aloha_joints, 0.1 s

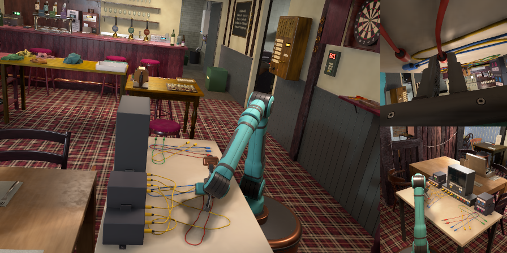R joints -46 16 104 -30 105 148, 529 333 29, -10 -80 -59, 99 -13 0, 12. Camera 1056 1527 767, -32 -89 -32, -95 30 12
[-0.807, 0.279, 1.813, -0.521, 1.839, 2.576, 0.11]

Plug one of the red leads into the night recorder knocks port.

[-0.778, 0.184, 1.842, -0.604, 1.742, 2.402, 0.00]
